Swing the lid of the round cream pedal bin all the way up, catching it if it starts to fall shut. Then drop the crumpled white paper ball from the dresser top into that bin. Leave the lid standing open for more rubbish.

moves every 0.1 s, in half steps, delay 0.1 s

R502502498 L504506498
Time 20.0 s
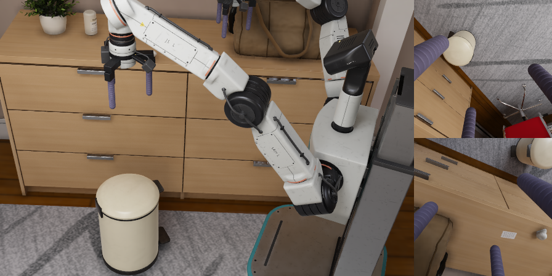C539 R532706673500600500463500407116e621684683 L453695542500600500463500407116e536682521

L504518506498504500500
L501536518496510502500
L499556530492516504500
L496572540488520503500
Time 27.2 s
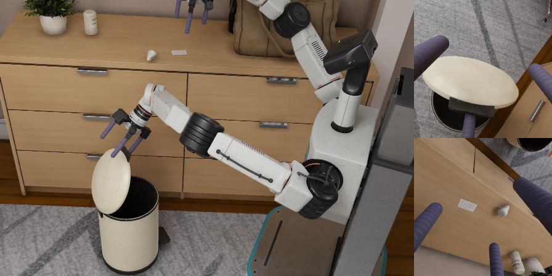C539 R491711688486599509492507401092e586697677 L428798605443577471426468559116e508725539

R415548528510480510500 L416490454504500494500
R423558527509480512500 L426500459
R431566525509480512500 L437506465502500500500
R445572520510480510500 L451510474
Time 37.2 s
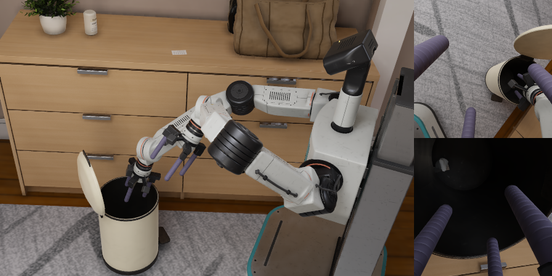C539 R445861614471596501460489409080e547764650 L481781562449582474424471558116e527693489

R518426503e509446532 L502500502
R522412501e511440532
R520406503e511438526
R518408503e513444523
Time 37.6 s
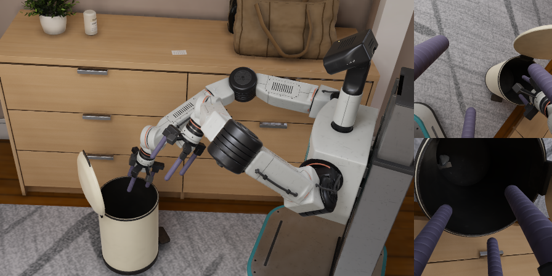C539 R449846614470595501460489409080e549752657 L481781562449582474424471558116e527693489

R514412503e513448517
R512428503e510460510
R508448502e508472506
R506472502e504484502
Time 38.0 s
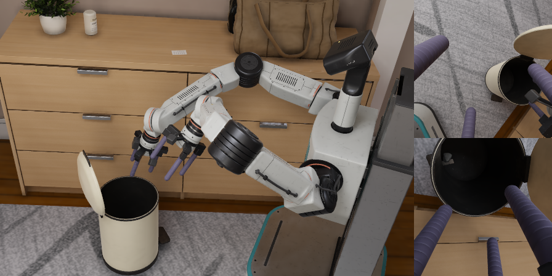C539 R452827615470595501461489409080e552740662 L481781562449582474424471558116e527693489

R502488500e500496498
hold
hold
hold
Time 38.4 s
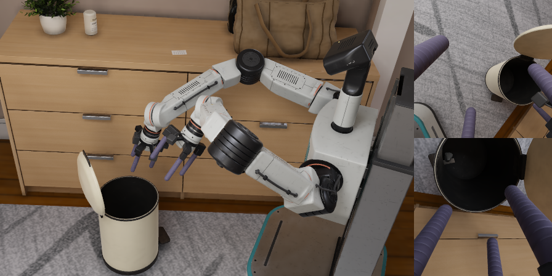C539 R452823615471596501460489409080e553738662 L481781562449582474424471558116e527693489

hold
hold
hold
hold
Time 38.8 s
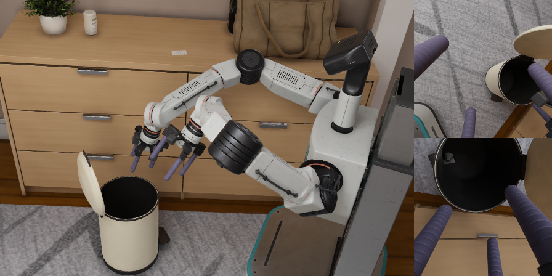C539 R452823615471596501460489409080e553738662 L481781562449582474424471558116e527693489

hold
hold
hold
hold
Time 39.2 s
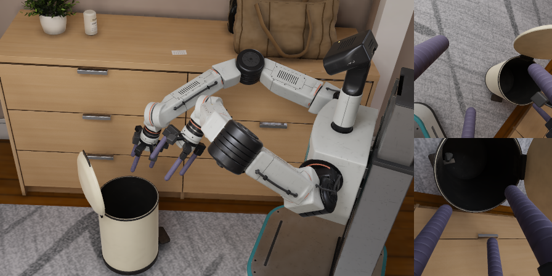C539 R452823615471596501460489409080e553738662 L481781562449582474424471558116e527693489

done
